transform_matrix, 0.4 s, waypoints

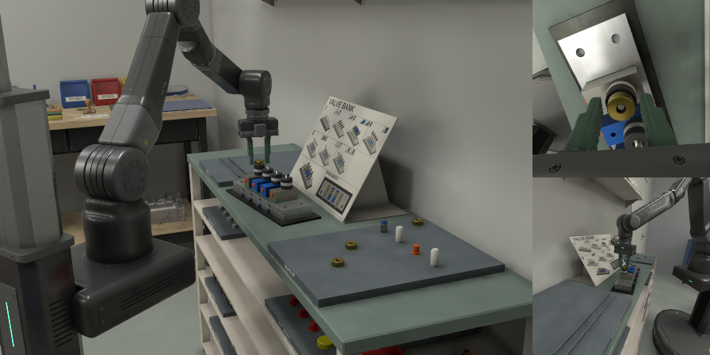R 623 40 112, 0 0 -100, 75 -66 0, 36. Base. Camera -715 -1007 548, 76 58 -28, 60 -80 -3
matrix: 0.664 0.748 0.000 0.623 0.748 -0.664 -0.001 0.040 -0.001 0.000 -1.000 0.112; gripper: 0.036
base: 0.000 0.000 0.000

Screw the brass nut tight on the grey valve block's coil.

matrix: -0.162 0.987 -0.001 0.623 0.987 0.162 -0.002 0.041 -0.002 -0.001 -1.000 0.111
